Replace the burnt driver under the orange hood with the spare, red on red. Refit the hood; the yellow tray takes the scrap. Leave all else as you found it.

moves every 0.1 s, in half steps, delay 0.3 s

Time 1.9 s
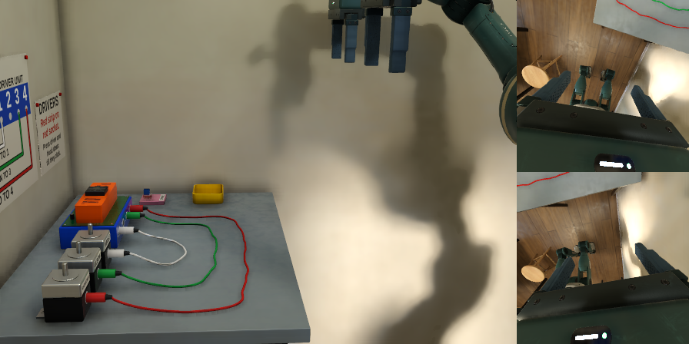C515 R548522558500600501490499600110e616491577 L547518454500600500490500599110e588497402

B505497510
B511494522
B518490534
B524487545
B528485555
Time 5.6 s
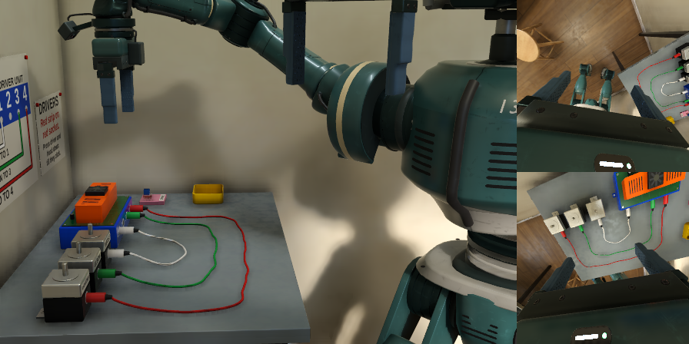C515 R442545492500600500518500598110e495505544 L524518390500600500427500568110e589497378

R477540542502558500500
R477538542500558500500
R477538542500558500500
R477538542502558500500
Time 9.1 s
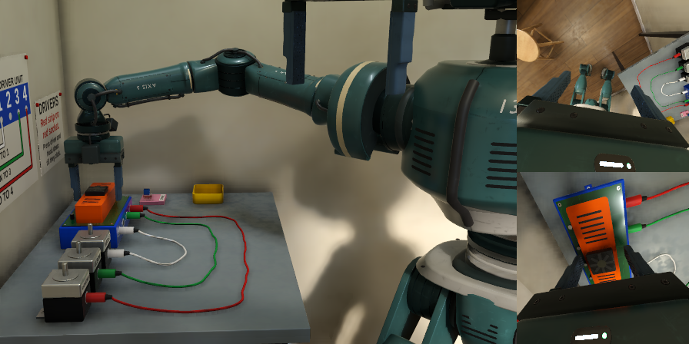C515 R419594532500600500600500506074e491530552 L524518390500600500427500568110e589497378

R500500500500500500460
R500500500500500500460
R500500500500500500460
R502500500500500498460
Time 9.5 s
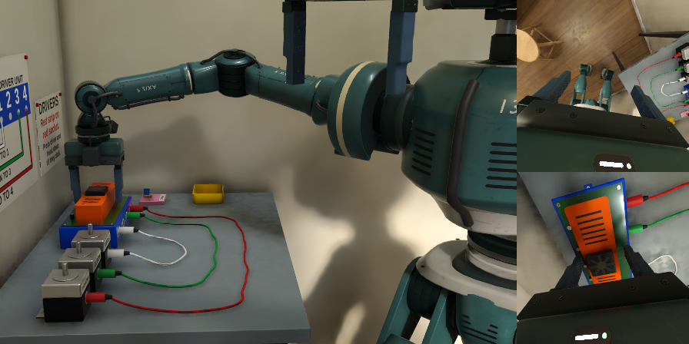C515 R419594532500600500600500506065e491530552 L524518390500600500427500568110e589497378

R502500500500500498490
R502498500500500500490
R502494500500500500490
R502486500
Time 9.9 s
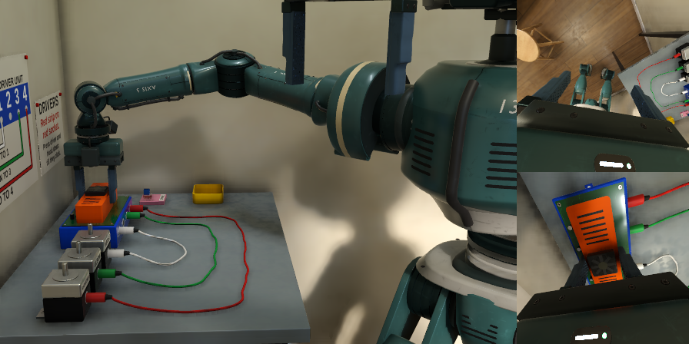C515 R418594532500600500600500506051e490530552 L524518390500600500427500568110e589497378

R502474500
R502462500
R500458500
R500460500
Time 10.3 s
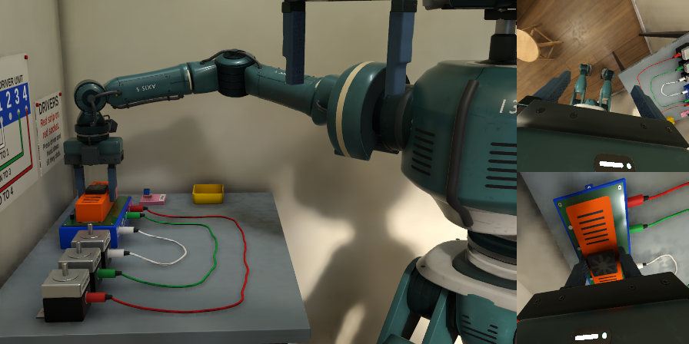C515 R419591532500600500600500506051e491529552 L524518390500600500427500568110e589497378

R500474500
hold
hold
hold
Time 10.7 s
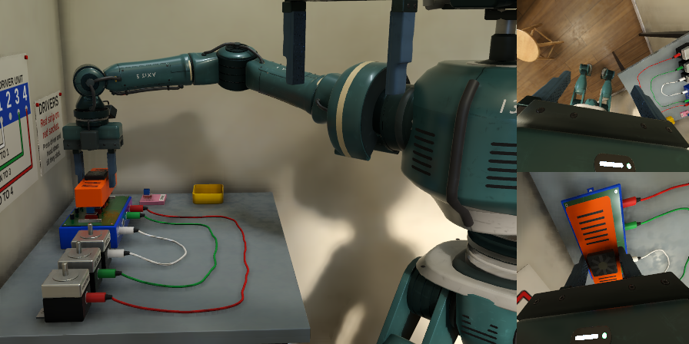C515 R419583532500600500600500506051e491525552 L524518390500600500427500568110e589497378

hold
R516498512500502500500
R533498527500508500500
R545494537500526500500
R551496543500546500500
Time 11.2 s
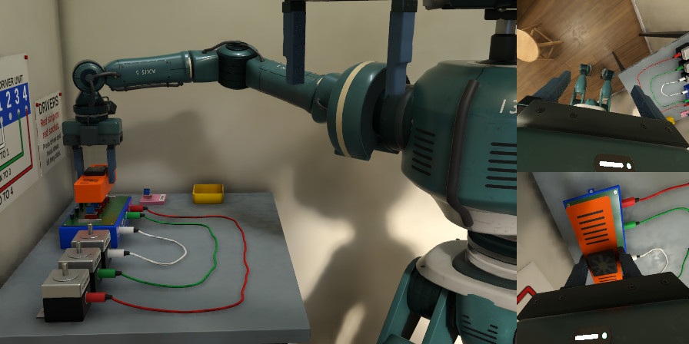C515 R419583532500600500600500506051e492525553 L524518390500600500427500568110e589497378

R551498543500556500500
R547500539500558500500
R545504537500558500500
R545506539500558498500
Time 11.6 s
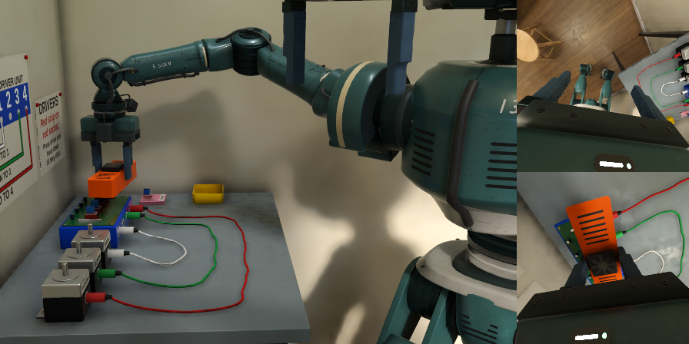C515 R430583542499600500597501476051e502514558 L524518390500600500427500568110e589497378

R545508539500558498500
R545510537500560500500
R545512537502560500500
R543512537502558500500
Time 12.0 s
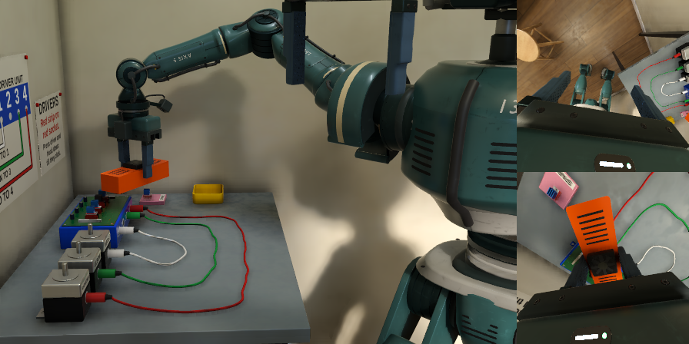C515 R440584550500600500577500437051e510507560 L524518390500600500427500568110e589497378

R543514535500558500500
R543518535500558500500
R543528537500556500500
R541542535500550500500
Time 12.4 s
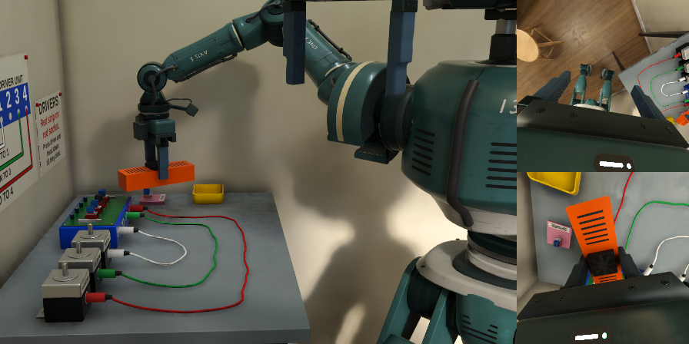C515 R448587557500600500547500412051e517501561 L524518390500600500427500568110e589497378

R528556525500532500500
R516560512502512500500
R508550504
R502534502
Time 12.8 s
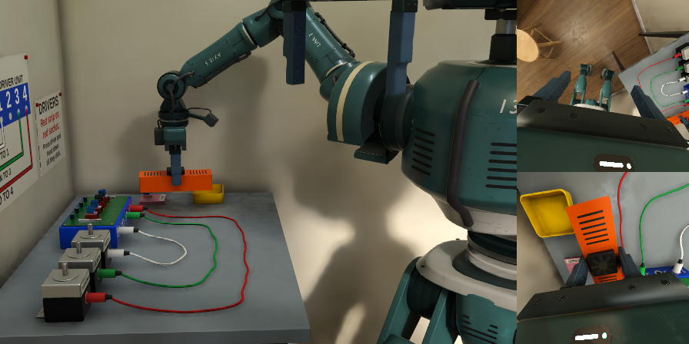C515 R458597565500600499507499400051e519500561 L524518390500600500427500568110e589497378

R500524500
R500514500500500500500
R500506500
hold
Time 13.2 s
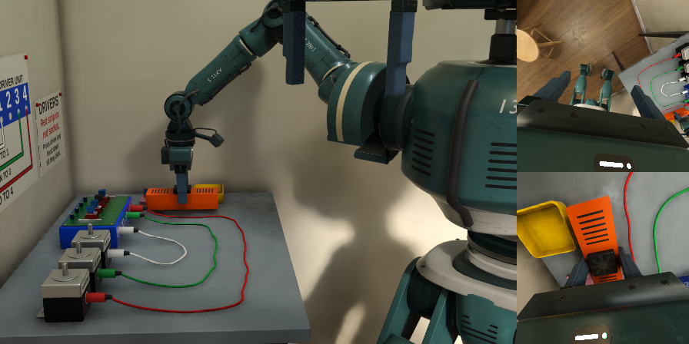C515 R458605566500600500507500400051e516503561 L524518390500600500427500568110e589497378

hold
R500502500
R500504500
R500504500
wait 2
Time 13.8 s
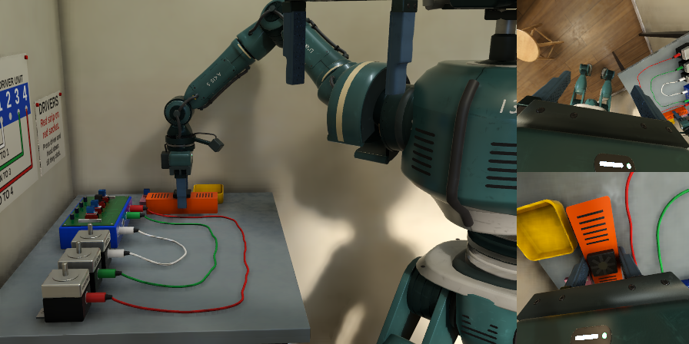C515 R458606566500600500507500400051e516504562 L524518390500600500427500568110e589497378

R500502500
R500500500500500500519
hold
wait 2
R500496500
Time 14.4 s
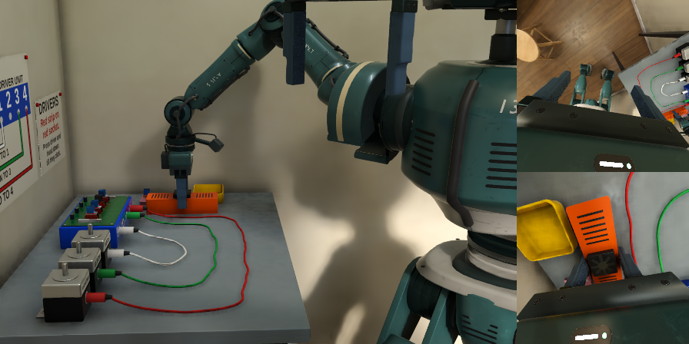C515 R458606566500600500507500400061e516504562 L524518390500600500427500568110e589497378

R500480500
R500460498500500500460e520486500
R496440496500500500460
R488426492500500500460
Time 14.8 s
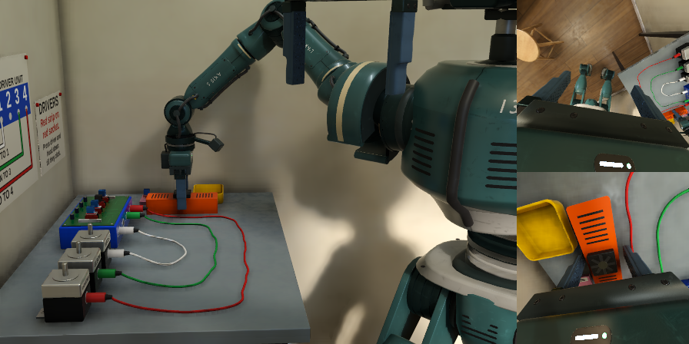C515 R458605566500600500507500400070e516503561 L524518390500600500427500568110e589497378

R464434477
R439452459
R425472449
R421482444
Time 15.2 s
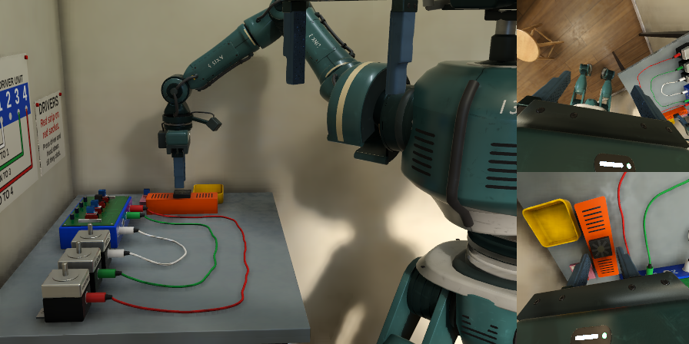C515 R455590563500600500507500400039e520498560 L524517390500600500427500568110e589497378

R419484442
R419486444
R421490446
R425498451
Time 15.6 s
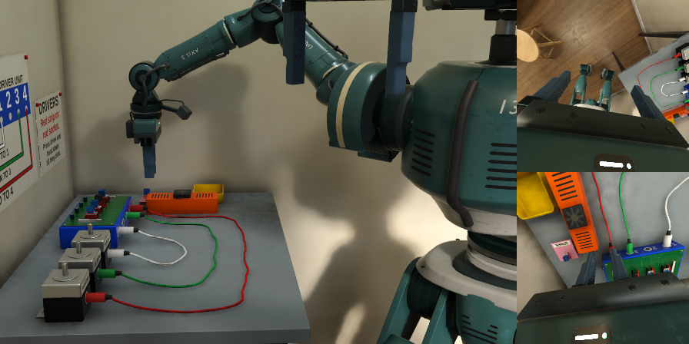C515 R438585551501600500507500400026e507503555 L524518390500600500427500568110e589497378

R439510459
R455518467
R470518479
R482512490
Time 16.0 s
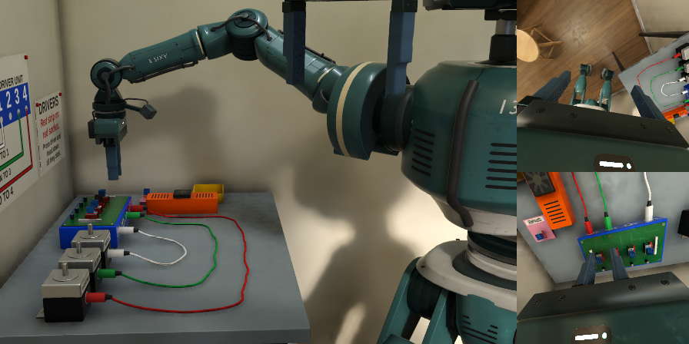C515 R422585540501600500507500400026e494512549 L524518390500600500427500568110e589497378

R490508494
hold
R498502498
hold
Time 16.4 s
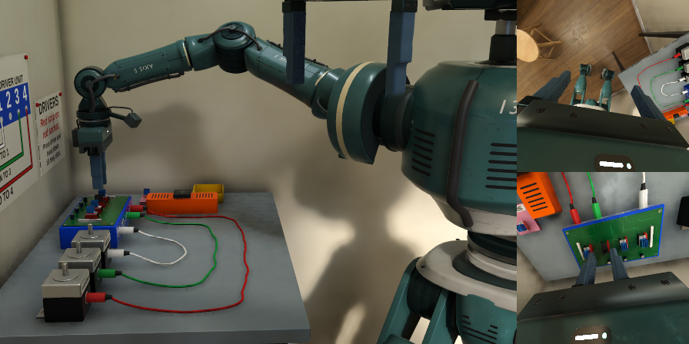C515 R418588537501600500507500400026e490516546 L524518390500600500427500568110e589497378

hold
hold
R498516498
R498530496500502502500
R498532498
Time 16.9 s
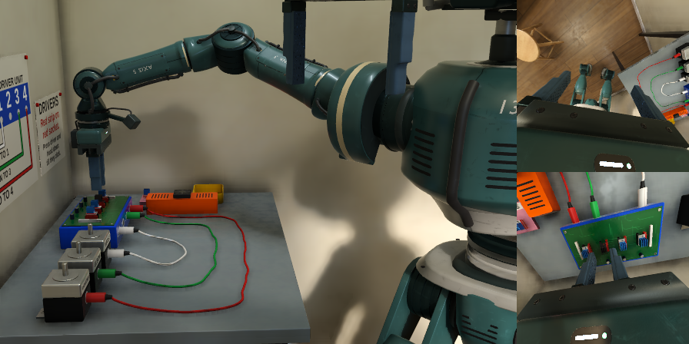C515 R418588537500600500507500400026e490516546 L524518390500600500427500568110e589497378

R500522498
R500512498
hold
hold
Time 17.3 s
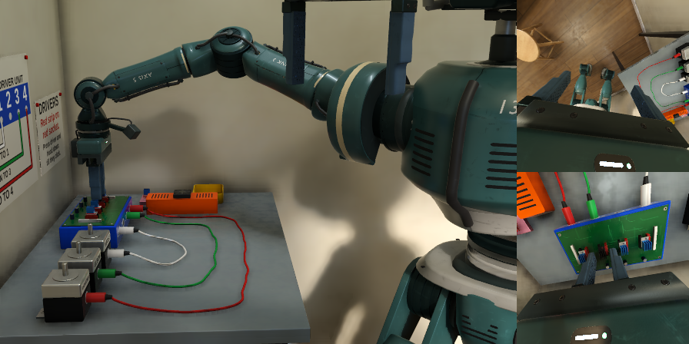C515 R418594536499600500506500400026e489519547 L524518390500600500427500568110e589497378

R500500500500500500474
hold
hold
hold
hold
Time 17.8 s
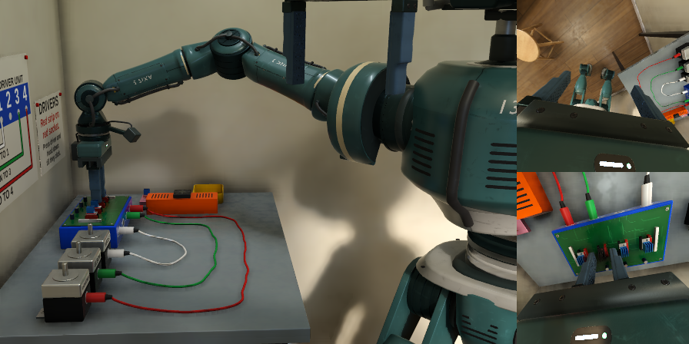C515 R418594536499600500506500400021e489519547 L524518390500600500427500568110e589497378

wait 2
R500494498
R500488498
R500474498
R500464498
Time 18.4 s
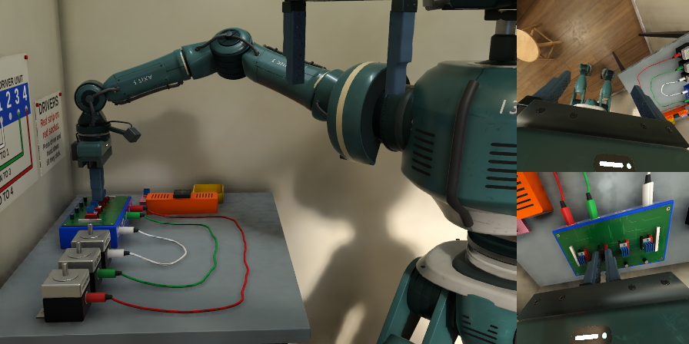C515 R418594537499600500506501400010e489519547 L524518390500600500427500568110e589497378

R500466500
R500468500
R500480500
hold
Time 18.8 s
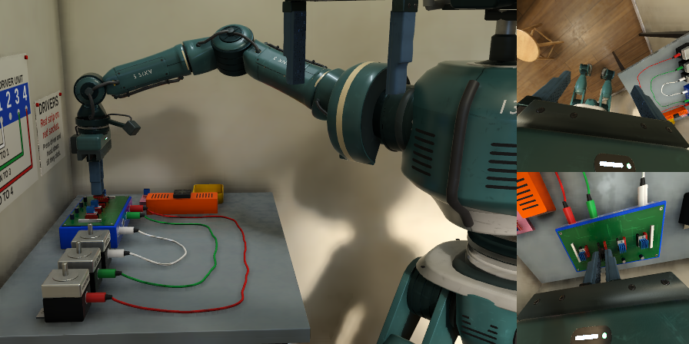C515 R418589536499600500506500400010e490516546 L524518390500600500427500568110e589497378

hold
hold
hold
R516498514498496500500
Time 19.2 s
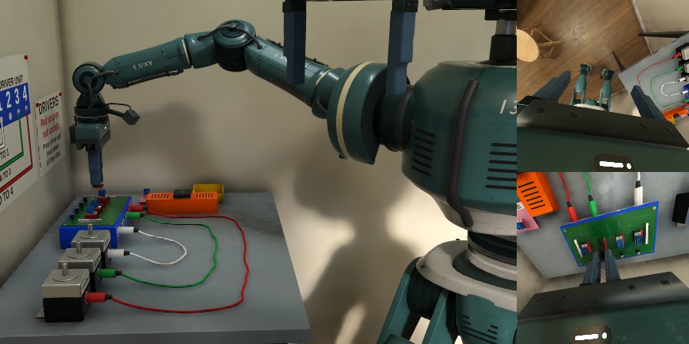C515 R418585536499600500506500400010e491515546 L524518390500600500427500568110e589497378

R531498529498488500500
R547496541500474500500
R555496547502458498500
R559498549500448498500
R559502551500446498500
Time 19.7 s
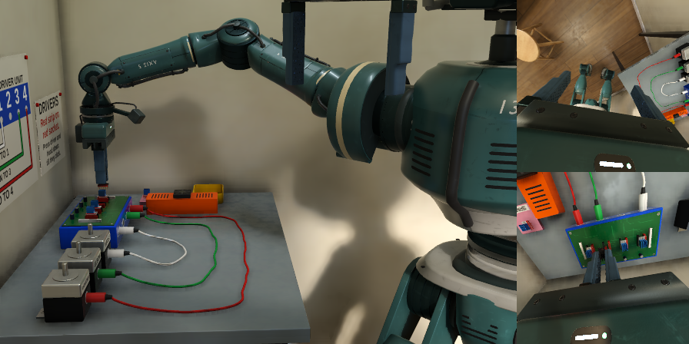C515 R422585541499600499513500401010e496512551 L524518390500600500427500568110e589497378

R559504551500444498500
R559506551500442498500
R557508549500444500500
R557508549500444500500
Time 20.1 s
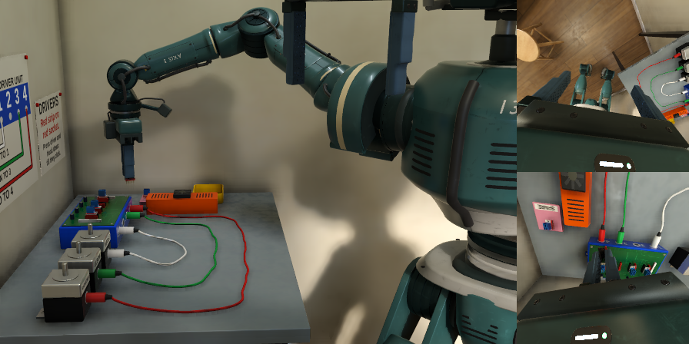C515 R435585552500600500549500413010e507507558 L524518390500600500427500568110e589497378

R559508551500442498500
R557510549500444498500
R557510549500444498500
R557510549500444500500
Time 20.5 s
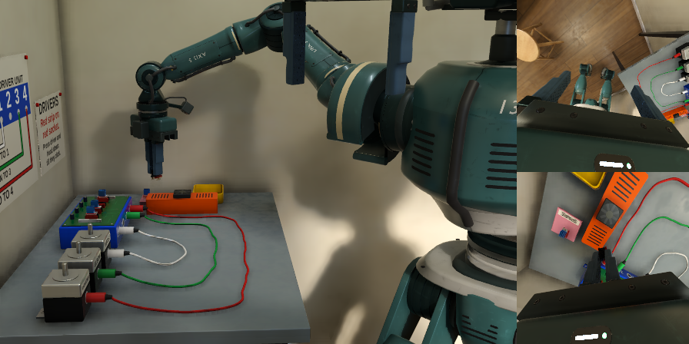C515 R447587563499600499581500441010e519505564 L524518390500600500427500568110e589497378

R557512551500444500500
R557514551500448498500
R551520545500462498500
R543524537502478500500
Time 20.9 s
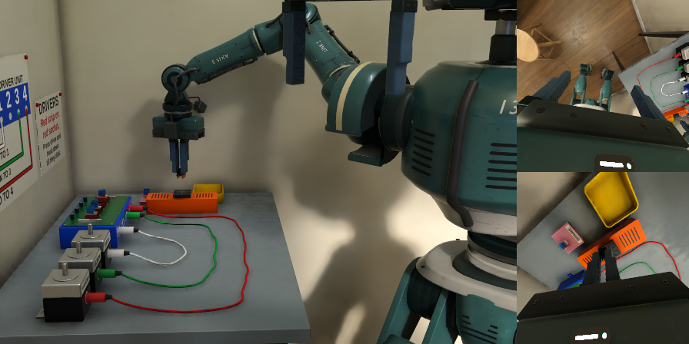C515 R460589574500600499598500480010e530506569 L524518390500600500427500568110e589497378

R531520527502490500500
R520514516
R508508508
hold
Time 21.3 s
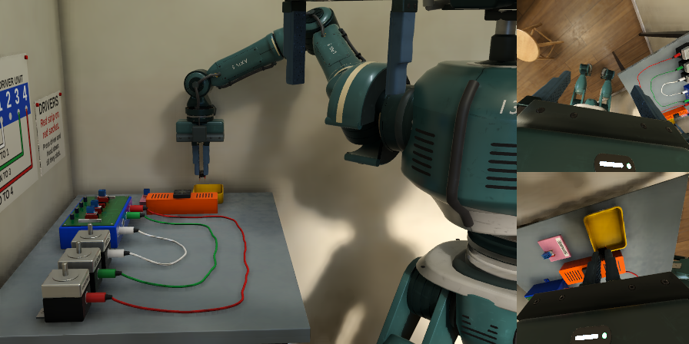C515 R470594584500600500600500505010e538508572 L524518390500600500427500568110e589497378

hold
R500500500
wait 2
R500516502
R500532502
R498540502
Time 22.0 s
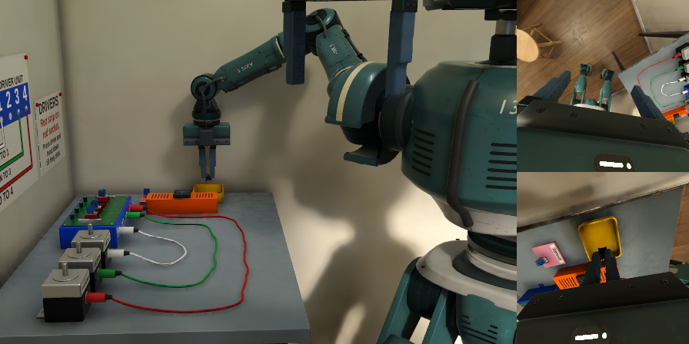C515 R471595585500600500600500505010e538509572 L524518390500600500427500568110e589497378

R500540502
R500532500
R500522500500500500516
R500512500
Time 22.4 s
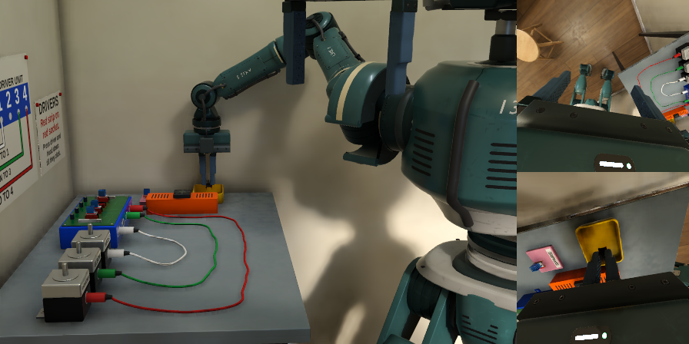C515 R471603585500600500600500505010e535512573 L524518390500600500427500568110e589497378

hold
hold
hold
hold
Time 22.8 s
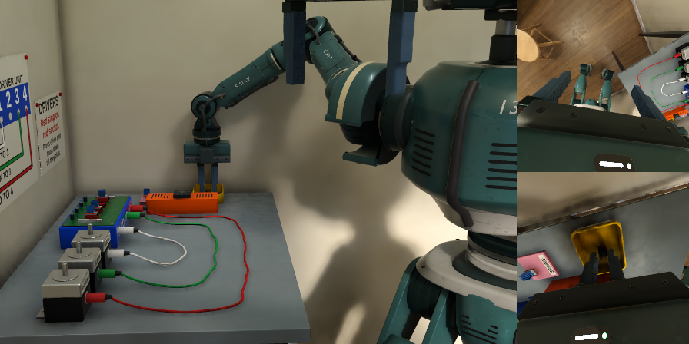C515 R471606585500600500600500505026e534513573 L524518390500600500427500568110e589497378

R500478500
R496458500
R472448497
R444450495
R418470492
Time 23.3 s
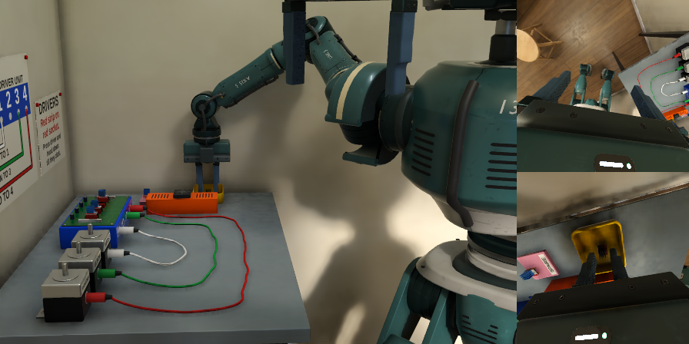C515 R471603585500600500600500505026e536511573 L524518390500600500427500568110e589497378

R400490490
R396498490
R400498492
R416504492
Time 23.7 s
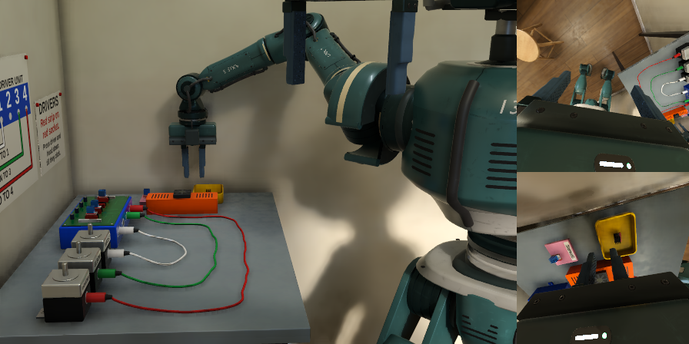C515 R458594584500600500600500505026e523514570 L524518390500600500427500568110e589497378

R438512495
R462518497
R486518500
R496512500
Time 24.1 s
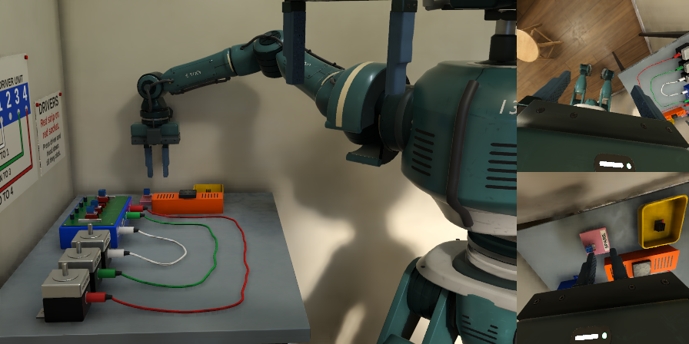C515 R436595582501600499600499505026e507523565 L524518390500600500427500568110e589497378

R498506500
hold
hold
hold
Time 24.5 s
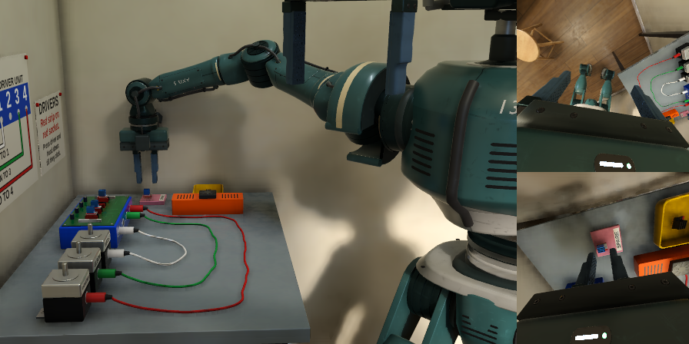C515 R434598581500600500600500505026e505526564 L524518390500600500427500568110e589497378

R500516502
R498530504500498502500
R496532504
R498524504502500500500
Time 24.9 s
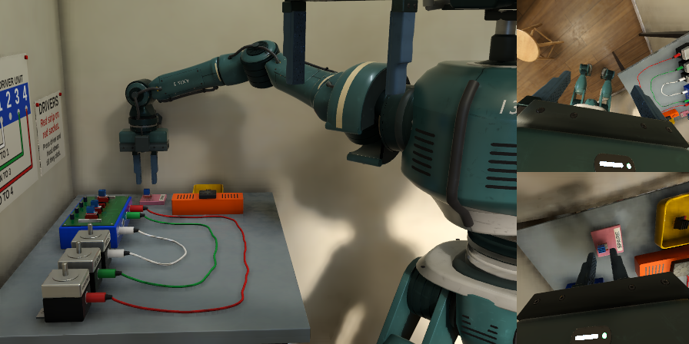C515 R434600582500600500600500505026e505526564 L524518390500600500427500568110e589497378

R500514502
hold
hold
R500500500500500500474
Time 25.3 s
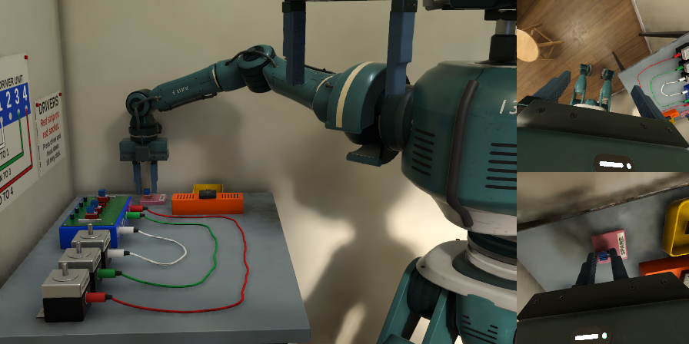C515 R434605582500600500600500505026e503528564 L524518390500600500427500568110e589497378

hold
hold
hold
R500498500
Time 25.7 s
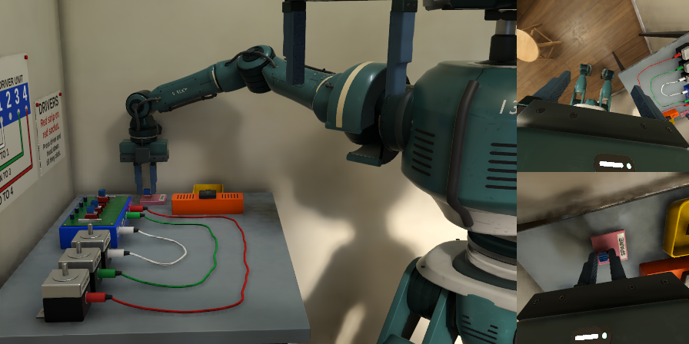C515 R434605582500600500600500505014e503528564 L524518390500600500427500568110e589497378

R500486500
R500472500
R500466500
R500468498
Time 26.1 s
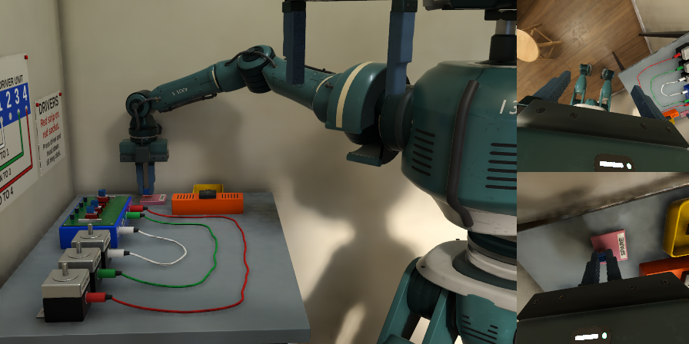C515 R434604582500600500600500505013e504528564 L524518390500600500427500568110e589497378

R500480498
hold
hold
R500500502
